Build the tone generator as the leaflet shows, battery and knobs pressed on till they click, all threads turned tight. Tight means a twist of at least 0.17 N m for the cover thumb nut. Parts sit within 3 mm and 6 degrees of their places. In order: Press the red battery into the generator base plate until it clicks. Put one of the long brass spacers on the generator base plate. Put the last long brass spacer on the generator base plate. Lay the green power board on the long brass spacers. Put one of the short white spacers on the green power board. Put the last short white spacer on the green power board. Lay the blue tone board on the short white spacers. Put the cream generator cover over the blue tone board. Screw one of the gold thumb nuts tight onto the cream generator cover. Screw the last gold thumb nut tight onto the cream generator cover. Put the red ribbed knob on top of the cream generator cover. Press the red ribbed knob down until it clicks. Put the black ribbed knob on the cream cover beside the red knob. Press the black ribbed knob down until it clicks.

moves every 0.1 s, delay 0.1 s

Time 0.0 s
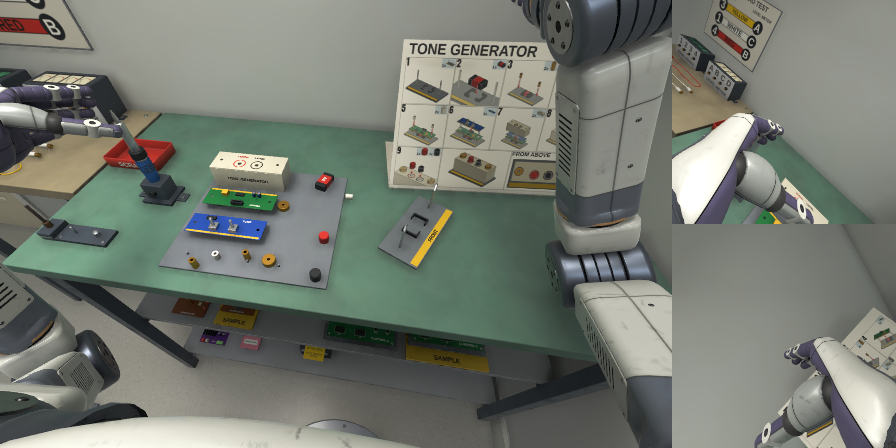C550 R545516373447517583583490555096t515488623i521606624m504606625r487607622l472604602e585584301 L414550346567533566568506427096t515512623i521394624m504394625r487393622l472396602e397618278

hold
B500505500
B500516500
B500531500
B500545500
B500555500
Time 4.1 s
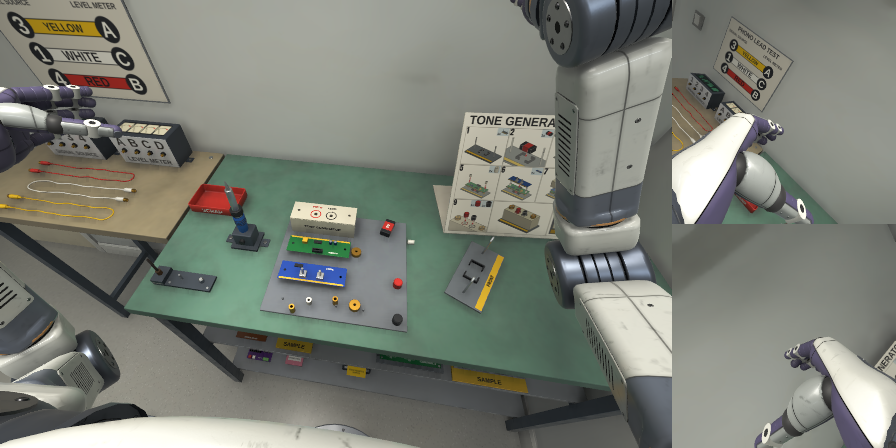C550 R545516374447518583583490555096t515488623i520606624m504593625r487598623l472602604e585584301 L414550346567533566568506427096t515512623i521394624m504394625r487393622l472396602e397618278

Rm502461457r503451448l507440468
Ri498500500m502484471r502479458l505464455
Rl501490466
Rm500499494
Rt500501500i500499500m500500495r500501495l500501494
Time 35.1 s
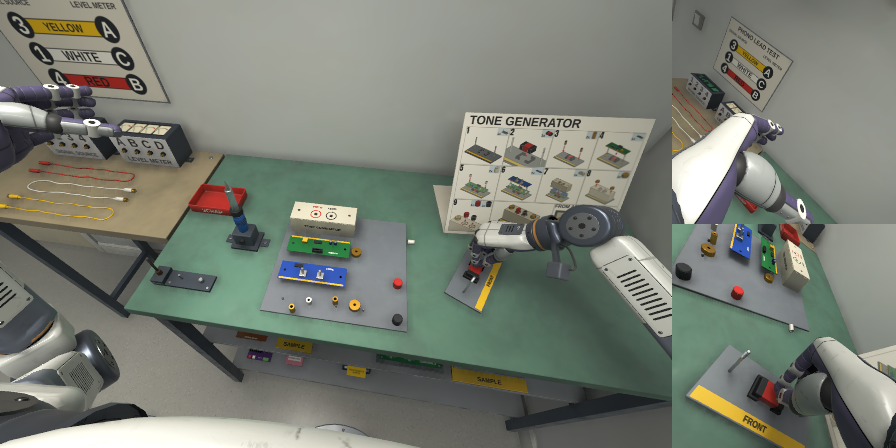C550 R579638339500600501419499559000t510542624i517551625m506543570r490541562l479540556e622599249 L414550346567533566568506427096t515512623i521394624m504394625r487393622l472396602e397618278

Rt504503499i501498499
R500500499502501498500t503495500i499506501m500500501r500500501l500500501
R500499498504502496500t503483501i499518502m500500504
R500499497508501494500t503478501i498524501m500500505r500499503l500500503
R499499498511500492500r500499503
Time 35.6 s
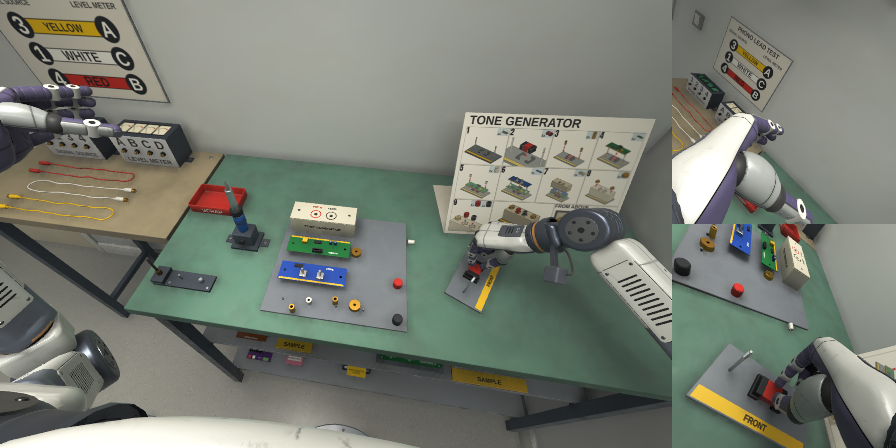C550 R580638339504600505420500560006t513532624i517562627m506543572r490541563l479540557e622599247 L414550346567533566568506427096t515512623i521394624m504394625r487393622l472396602e397618278

R498500497513500490500i499508499
R498501497515500489500i499502499l500500501
R497501497516500488500
R498501497515500489500i499500500l500499501
R498501498514500490500t501501500
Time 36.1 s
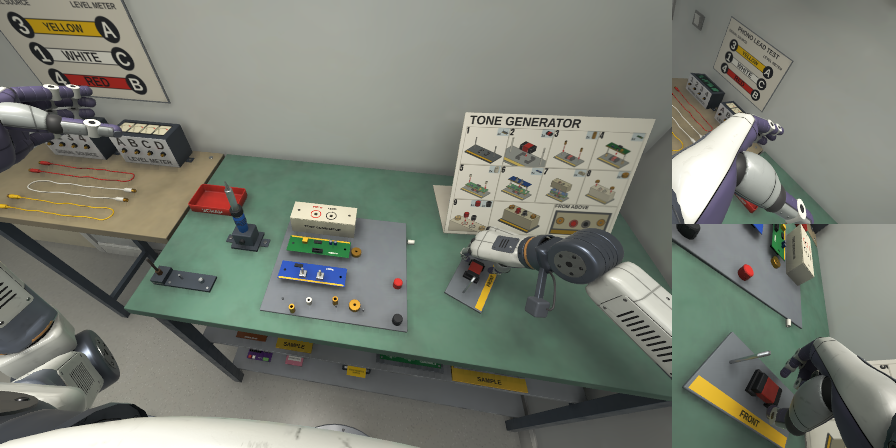C550 R579638338522593530420500560025t514519624i516574626m506543574r491540565l478540559e625598239 L414550346567533566568506427096t515512623i521394624m504394625r487393622l472396602e397618278

R499502498512500492500i499499500
R499502499509500493500
R499504499506500495500
R499506500
R500509500
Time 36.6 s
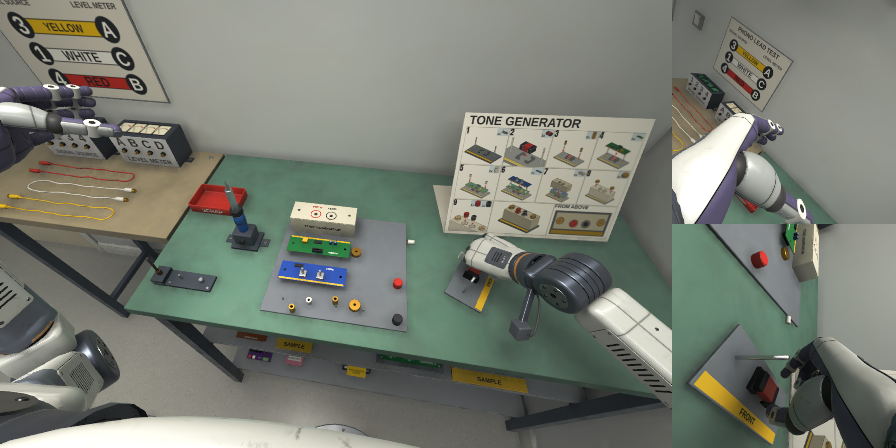C550 R579639338533583544420500560024t515520624i515574626m506543574r491540565l478539560e624600233 L414550346567533566568506427096t515512623i521394624m504394625r487393622l472396602e397618278

R500510500
R500510500
R500507500
R500505500
hold
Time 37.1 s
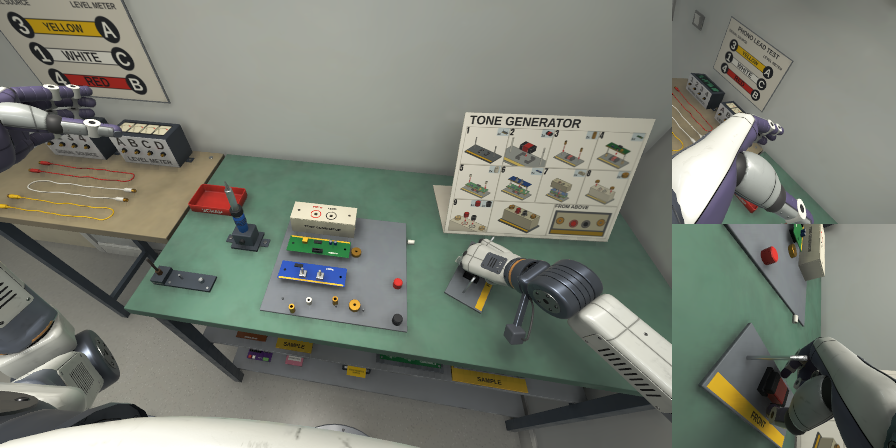C550 R579643338533583545420500560024t515520624i515574626m506543574r491540565l478539560e623601232 L414550346567533566568506427096t515512623i521394624m504394625r487393622l472396602e397618278

hold
hold
Rt500505500i500494500
hold
Rt500505500i500494500
Rt500504500i500493500
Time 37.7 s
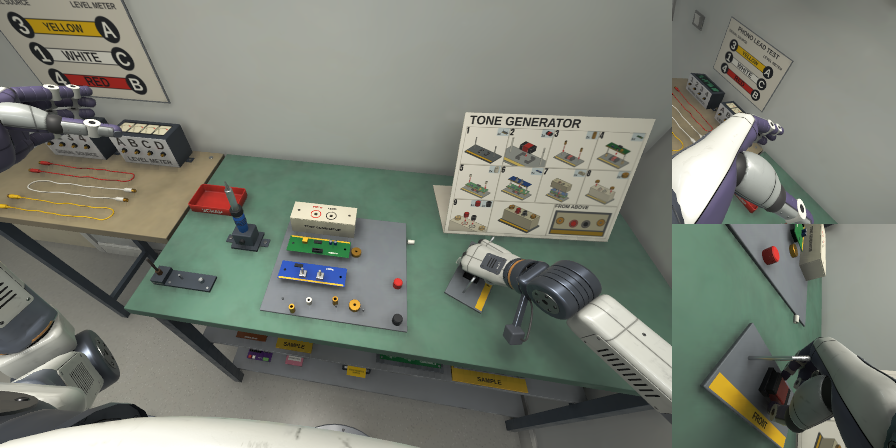C550 R579644338533583544420500560017t515524624i515569626m506543574r491540565l478539560e623602232 L414550346567533566568506427096t515512623i521394624m504394625r487393622l472396602e397618278

Rt500504500i500494500
Rt500504500i501493500
Rt500505499i501493498
Rt501512496i502487495m500500497r499501498l501501498
Rt502520494i503481493r500500497
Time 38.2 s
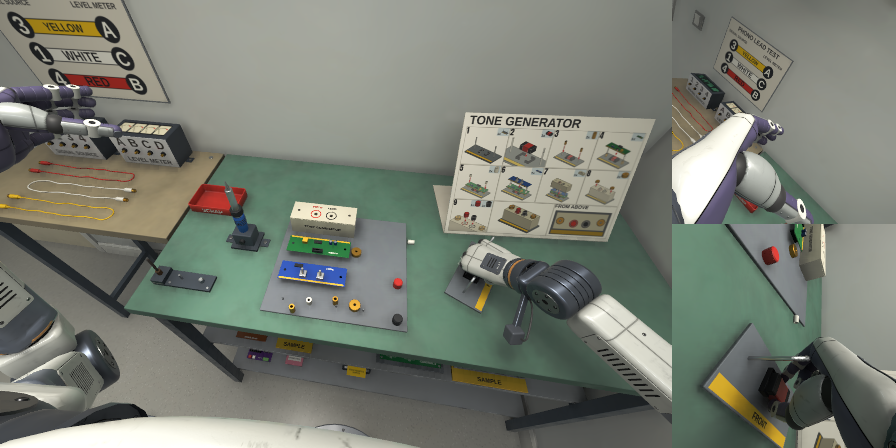C550 R579643338533583544420500560012t515527625i515564626m506543574r490540565l478539560e623602232 L414550346567533566568506427096t515512623i521394624m504394625r487393622l472396602e397618278

Ri503480493m500500497r500500497l501500497
Rt501520494m500500497r500500497l501500497
R500497500m500500497r500500497
R500494500m500500497r500500497l500500498
R500491500t502520494m500500497r500500497l500500498
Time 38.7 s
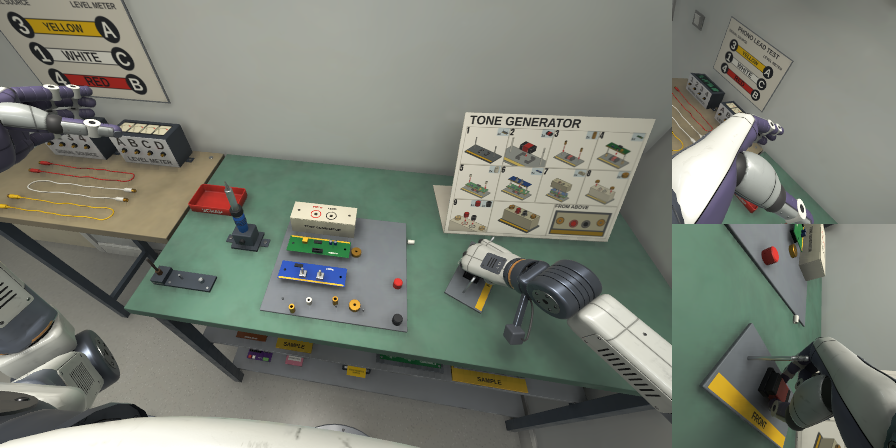C550 R579643338533583544420500560011t515528624i515563625m506544569r490540561l479540555e623602232 L414550346567533566568506427096t515512623i521394624m504394625r487393622l472396602e397618278

R501488499
R503480497m500500497r500501498l500501498
R506476495498501502500
R509481494489503509500m500500497l500501498
R511488494480504517500m500501498r499501499
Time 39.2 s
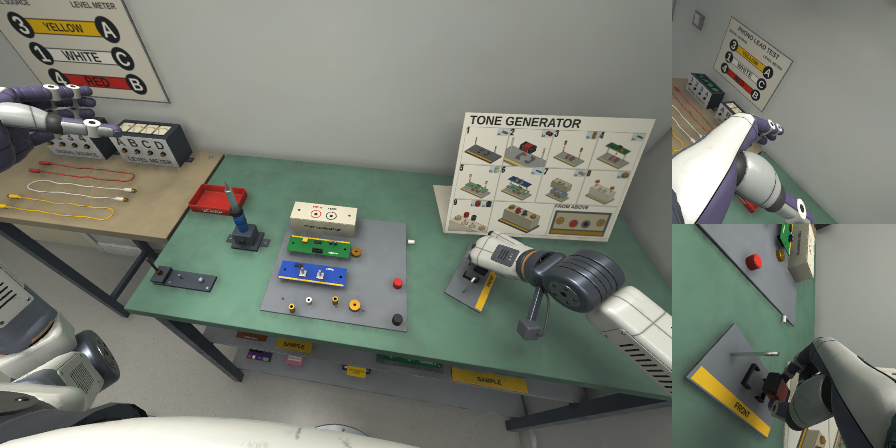C550 R581634336532585542421500561011t515528624i515563625m507544565r491541557l479540552e626597232 L414550346567533566568506427096t515512623i521394624m504394625r487393622l472396602e397618278

R514493494476505521500
R516496493475506522500
R516498491474507522500r500502499l500501499
R516499490474506523500
R517500489476506524500
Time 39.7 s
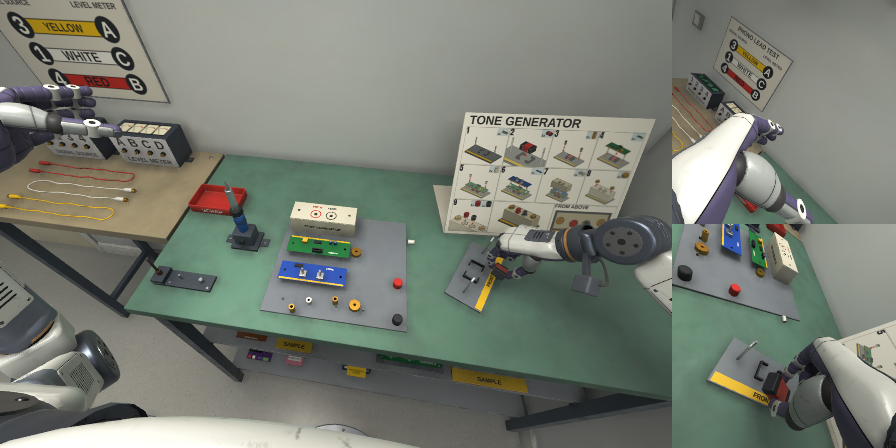C550 R587632331498600499428499569011t515528624i515563625m507545563r490542556l478542551e629590238 L414550346567533566568506427096t515512623i521394624m504394625r487393622l472396602e397618278

R518502489477506524500
R518504489477506525500
R517506489478506525500
R516507490478506525500
R514509491479505524500
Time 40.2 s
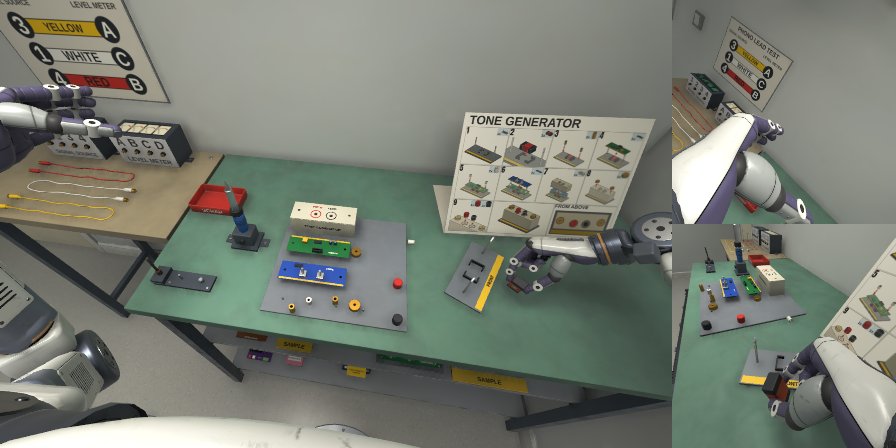C550 R594633323454581464436498577011t515528624i515563625m507545563r490543556l478542551e626594243 L414550346567533566568506427096t515512623i521394624m504394625r487393622l472396602e397618278

R512511492482504520500
R510514492487503515500
R507517494493502507500
R503517496
R501510498
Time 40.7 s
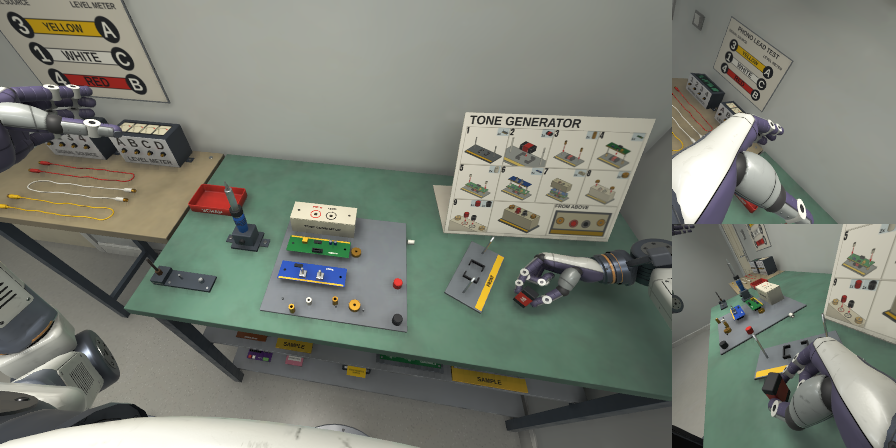C550 R599639319433555451441500581011t515528624i515563625m507545563r490543556l478542551e621599249 L414550346567533566568506427096t515512623i521394624m504394625r487393622l472396602e397618278

hold
hold
hold
R500502500
R500504501
R500505501
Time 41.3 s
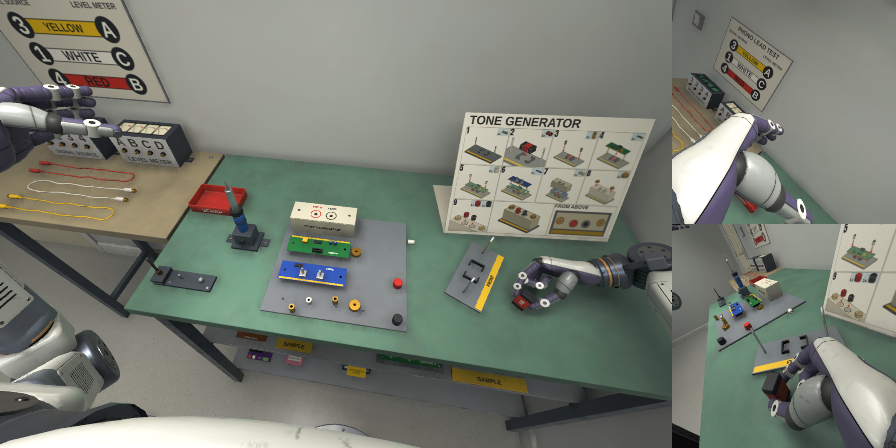C550 R599641319433556451441500581011t515528624i515563625m507545563r490543556l478542551e621600249 L414550346567533566568506427096t515512623i521394624m504394625r487393622l472396602e397618278

R500504500
R500503500
hold
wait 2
R500500500t501510497i502490497
Rt501500500i500499500
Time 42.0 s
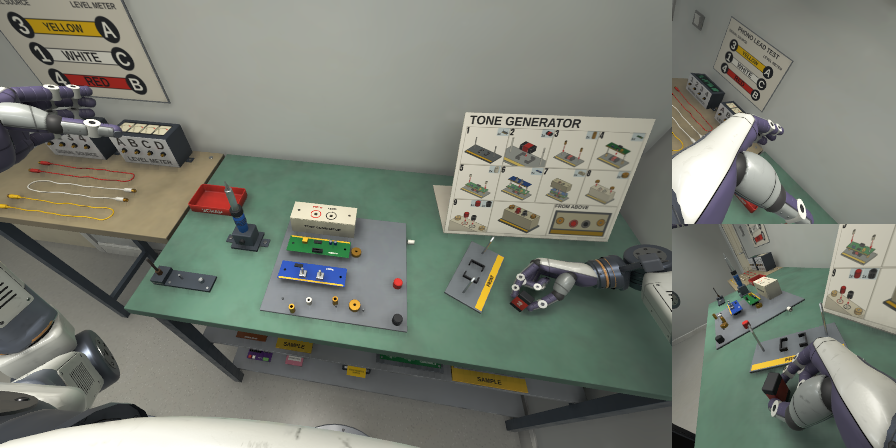C550 R599643319433556451441500581011t515528624i515563625m507545563r490543556l478542551e620600250 L414550346567533566568506427096t515512623i521394624m504394625r487393622l472396602e397618278

Rt500498500i500502500
Rt500496500i500504500
Rt500492500i500510500m500500502r500499502l500499501
Rm500499505r500497503l501498505
Rt500498500i500505500m500498507r500499505l500499504
